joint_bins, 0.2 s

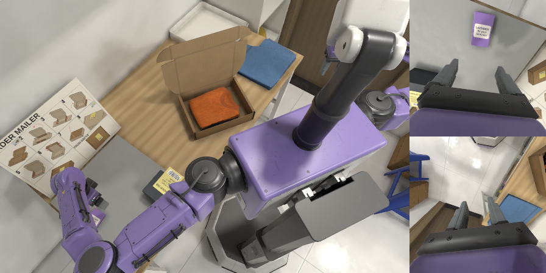R joints 86 103 97 132 -50 -113 92, 339 -403 1048, 0 0 -100, 44 90 0, 45. L joints 81 113 74 103 -70 -77 -43, 277 607 893, 1 0 -100, 81 59 0, 85. Torso joints 821. Base. Camera -114 325 1867, 42 -18 -89, -40 -91 -1

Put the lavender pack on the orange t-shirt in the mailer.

128 128 128 128 128 128 128 121 131 126 113 105 133 141 101 231 128 128 128 128
